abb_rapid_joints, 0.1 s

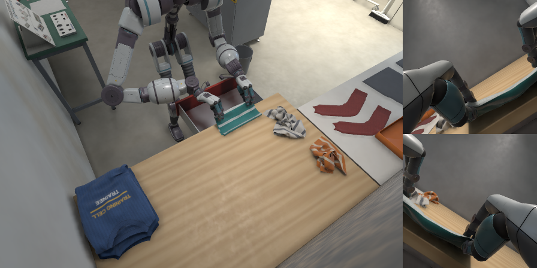R joints 48 42 -73 125 -44 -67 86, 601 -32 860, 69 10 -71, 70 11 70, 2, tips 22 35 153, 30 57 153, 6 59 153. L joints 4 18 -11 128 -17 -28 31, 597 165 864, 70 -8 -71, -70 7 -71, 1, tips 22 -36 153, 29 -58 153, 6 -58 154. Torso joints 490. Base. Camera 1301 -560 1971, -49 28 -83, 50 87 0
T_ROB_R: MoveAbsJ [47.9,42.3,-73.2,124.7,-44.0,-66.7,85.5], vmax, fine, tool0;
T_ROB_R: g_MoveTo 2.4;
T_ROB_R: Set_thumb [21.8,35.4,152.9];
T_ROB_R: Set_index [29.7,57.4,152.9];
T_ROB_R: Set_middle [6.0,59.1,153.4];
T_ROB_L: MoveAbsJ [4.0,18.1,-10.9,127.9,-17.4,-27.8,30.8], vmax, fine, tool0;
T_ROB_L: g_MoveTo 1.5;
T_ROB_L: Set_thumb [21.6,-36.1,152.8];
T_ROB_L: Set_index [29.3,-57.6,153.2];
T_ROB_L: Set_middle [5.9,-58.4,153.8];
Set_torso [489.6];
Set_base [0.0,0.0,0.0];

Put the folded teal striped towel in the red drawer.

T_ROB_R: MoveAbsJ [50.3,43.2,-72.2,129.0,-33.0,-69.2,79.5], vmax, fine, tool0;
T_ROB_R: g_MoveTo 0.0;
T_ROB_R: Set_thumb [21.8,42.9,150.9];
T_ROB_R: Set_index [29.7,54.9,151.9];
T_ROB_R: Set_middle [6.0,58.3,153.3];
T_ROB_L: MoveAbsJ [6.4,23.2,-12.7,132.2,-11.0,-38.9,29.9], vmax, fine, tool0;
T_ROB_L: g_MoveTo 0.0;
T_ROB_L: Set_thumb [22.5,-43.1,151.2];
T_ROB_L: Set_index [29.2,-55.4,152.8];
T_ROB_L: Set_middle [6.0,-57.7,153.7];
Set_base [-0.4,0.0,0.0];
